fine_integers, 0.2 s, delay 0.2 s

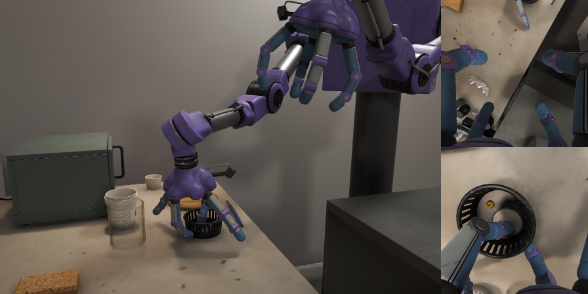R 703 -293 22, -14 1 -99, 99 -5 -14, 20, tips 0 -15 178, 147 0 157, 0 24 179, -143 0 160. L 732 -2 390, 16 -24 -96, -87 -50 -2, 122, tips 0 71 179, 70 0 179, 0 -70 179, -70 0 179. Camera 1424 273 440, -81 -54 -21, -56 83 -1
70299,-29320,2178,-21978,-20898,1490,1988,0,-1512,17818,14651,-1,15696,2,2436,17876,-14326,-1,16009,73152,-224,39005,25832,-15004,3921,12153,0,7105,17903,7009,-1,17906,-1,-7009,17906,-7008,0,17906

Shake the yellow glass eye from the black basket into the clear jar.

70473,-29366,1739,-21661,-20604,2012,1373,0,-943,17867,14617,-1,15688,0,2396,17936,-14655,-1,15696,73201,-228,38961,25826,-15002,3910,12176,0,7069,17829,7050,-1,17909,-1,-7050,17909,-7049,0,17909
